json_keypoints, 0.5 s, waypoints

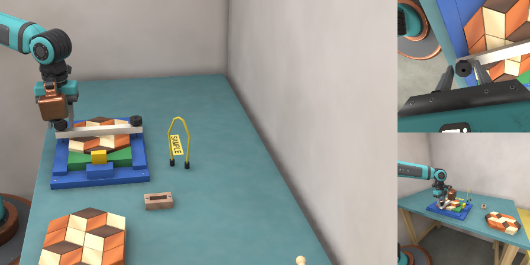R 331 -305 94, 0 -1 -100, 95 -32 0, 48. Base. Camera 111 -1746 757, 37 82 -44, 91 -41 0
{"arm": {"points": [331.1, -304.4, 213.5, 298.5, -294.3, 93.5, 363.4, -316.0, 93.5]}, "base": [0.0, 0.0, 0.000]}

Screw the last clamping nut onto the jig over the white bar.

{"arm": {"points": [331.1, -305.2, 213.7, 312.4, -334.2, 93.8, 350.0, -277.1, 93.7]}, "base": [0.2, -0.1, 0.000]}
